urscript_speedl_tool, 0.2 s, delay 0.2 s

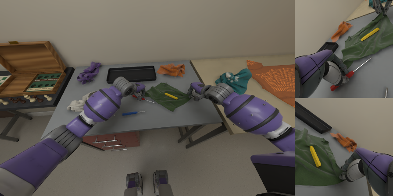R 270 499 374, -1 99 14, -8 -14 99, 0, tips 14 40 125, 22 50 125, 4 50 125, -13 47 122. L -42 519 374, 1 100 0, -47 0 -88, 5, tips 15 -37 125, 24 -57 125, 6 -57 125, -10 -40 66. Base. Head -5 55. Camera 1342, 0 82 58, 100 0 0

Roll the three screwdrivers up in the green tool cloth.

speedl(in_tool([-0.056, -0.057, -0.007, 0.00, 0.00, 0.00]), a=5) # right
rq_move(255) # right
set_thumb([0.000, 0.000, 0.000]) # right
set_index([0.000, 0.000, 0.000]) # right
set_middle([0.000, 0.000, 0.000]) # right
set_ring([0.000, 0.000, 0.000]) # right
speedl(in_tool([0.000, 0.000, 0.000, 0.00, 0.00, 0.00]), a=5) # left
rq_move(255) # left
set_thumb([0.003, -0.001, -0.006]) # left
set_index([0.000, 0.000, 0.000]) # left
set_middle([0.000, 0.000, 0.000]) # left
set_ring([0.000, 0.000, 0.000]) # left
set_base([0.000, 0.000, 0.00])
set_head([0.00, 0.00])
